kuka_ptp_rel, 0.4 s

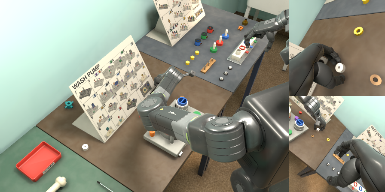R joints 60 65 -39 118 85 -79 6, 421 -250 1143, 0 0 -100, 76 65 0, 62, tips 15 9 124, 24 85 126, 6 85 125, -10 40 66, -22 39 60. L joints 59 16 -80 61 33 -51 53, 607 69 836, 0 0 -100, -99 11 0, 35, tips 15 -22 124, 24 -72 125, 6 -72 125, -10 -40 66, -21 -39 60. Torso joints 390. Base. Camera -332 608 1927, 63 -28 -72, -41 -91 1

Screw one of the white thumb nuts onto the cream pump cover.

L: PTP_REL {A1 -0.04, A2 -0.06, A3 -0.01, A4 -0.05, A5 -0.06, A6 0.03, A7 0.05}
L: GRIP(20.4)
L: SET_thumb({thumb_x 0.1, thumb_y -5.4, thumb_z 0.0})
L: SET_index({index_x 0.0, index_y 7.1, index_z 0.0})
L: SET_middle({middle_x 0.0, middle_y 7.1, middle_z 0.0})
